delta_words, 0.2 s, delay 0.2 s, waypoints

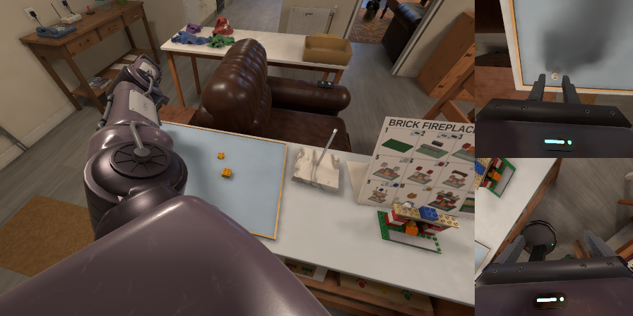R 516 282 -77, 4 100 1, 51 -1 -86, 110. L -361 583 663, 0 100 0, -27 0 -96, 30. Base. Head 54 50. Camera 634, 0 77 63, 100 0 0

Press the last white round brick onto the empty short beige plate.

R left 1 tipaway 0 L right 1 down 15 near 3 tipaway 0 B500500500
